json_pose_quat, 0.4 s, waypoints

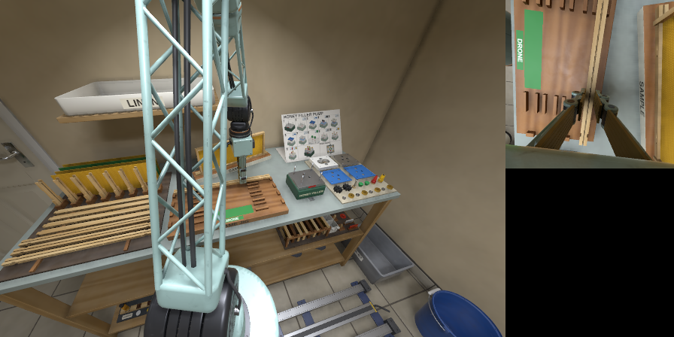R -169 -516 79, 0 0 -100, -2 -100 0, 21. Base. Head -106 37. Camera -44 126 629, -22 -77 -60, -96 27 0
{"arm": {"position": [-0.169, -0.516, 0.079], "rotation": [0.000, 1.000, -0.009, 0.001], "gripper": 0.021}, "base": [0.000, 0.000, 0.000], "head": [-1.846, 0.647]}

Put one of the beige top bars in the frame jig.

{"arm": {"position": [-0.171, -0.515, 0.065], "rotation": [-0.001, 1.000, -0.014, 0.001], "gripper": 0.010}}
